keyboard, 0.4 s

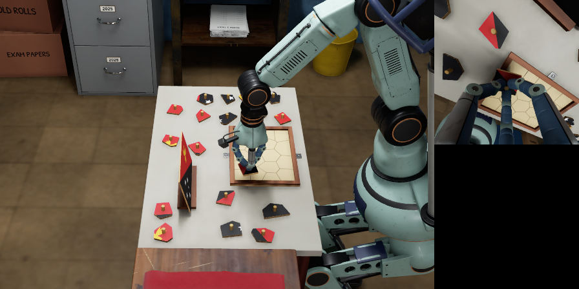R 103 1111 1196, 0 100 0, -7 0 100, 4, tips 0 -10 146, 9 5 146, -9 5 146. Base. Camera 1178, 1 66 75, 100 -1 0

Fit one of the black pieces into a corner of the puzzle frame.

> a11 f17 w17 e13 x4
